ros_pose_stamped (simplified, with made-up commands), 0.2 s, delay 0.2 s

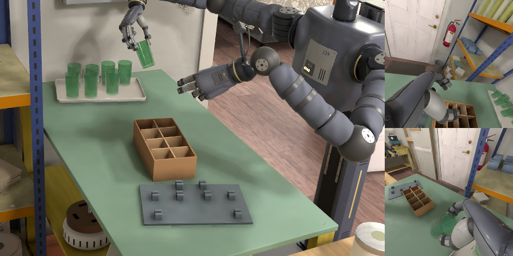R 506 -465 1042, -21 52 -83, 96 28 -7, 46, tips 15 16 124, 23 77 125, 6 77 125, -10 41 57, -22 41 52. L 611 43 1125, -4 -83 -56, -99 -6 16, 55, tips 15 -12 124, 24 -82 125, 6 -82 125, -10 -40 66, -21 -39 60. Base. Camera 1432 1296 1771, -49 -74 -46, -85 51 9
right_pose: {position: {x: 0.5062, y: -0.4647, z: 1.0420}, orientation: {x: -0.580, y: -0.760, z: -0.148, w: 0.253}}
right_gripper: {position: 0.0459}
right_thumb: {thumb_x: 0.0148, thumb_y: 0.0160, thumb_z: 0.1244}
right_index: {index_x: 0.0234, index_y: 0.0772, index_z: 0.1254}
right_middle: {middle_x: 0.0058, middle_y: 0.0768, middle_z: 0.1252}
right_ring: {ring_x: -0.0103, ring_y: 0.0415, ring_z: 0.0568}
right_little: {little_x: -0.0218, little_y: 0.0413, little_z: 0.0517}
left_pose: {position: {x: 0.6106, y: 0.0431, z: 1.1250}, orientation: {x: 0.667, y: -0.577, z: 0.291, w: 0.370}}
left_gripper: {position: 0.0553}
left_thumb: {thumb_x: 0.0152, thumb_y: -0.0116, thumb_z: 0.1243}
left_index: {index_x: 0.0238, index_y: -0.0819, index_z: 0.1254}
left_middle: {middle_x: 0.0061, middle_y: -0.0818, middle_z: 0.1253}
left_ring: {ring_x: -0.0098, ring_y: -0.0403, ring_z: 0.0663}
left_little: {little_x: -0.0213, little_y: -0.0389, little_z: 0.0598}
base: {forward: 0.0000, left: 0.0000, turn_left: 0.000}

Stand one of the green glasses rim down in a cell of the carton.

right_pose: {position: {x: 0.5185, y: -0.4101, z: 1.0603}, orientation: {x: -0.611, y: -0.669, z: -0.213, w: 0.365}}
right_gripper: {position: 0.0312}
right_thumb: {thumb_x: 0.0161, thumb_y: 0.0366, thumb_z: 0.1203}
right_index: {index_x: 0.0229, index_y: 0.0653, index_z: 0.1236}
right_middle: {middle_x: 0.0057, middle_y: 0.0672, middle_z: 0.1222}
right_ring: {ring_x: -0.0105, ring_y: 0.0417, ring_z: 0.0567}
right_little: {little_x: -0.0217, little_y: 0.0421, little_z: 0.0509}
left_pose: {position: {x: 0.5920, y: -0.0105, z: 1.1190}, orientation: {x: 0.642, y: -0.539, z: 0.337, w: 0.429}}
left_gripper: {position: 0.0557}
left_thumb: {thumb_x: 0.0154, thumb_y: -0.0113, thumb_z: 0.1243}
left_index: {index_x: 0.0238, index_y: -0.0823, index_z: 0.1255}
left_middle: {middle_x: 0.0061, middle_y: -0.0819, middle_z: 0.1254}
left_ring: {ring_x: -0.0099, ring_y: -0.0403, ring_z: 0.0665}
left_little: {little_x: -0.0215, little_y: -0.0389, little_z: 0.0595}
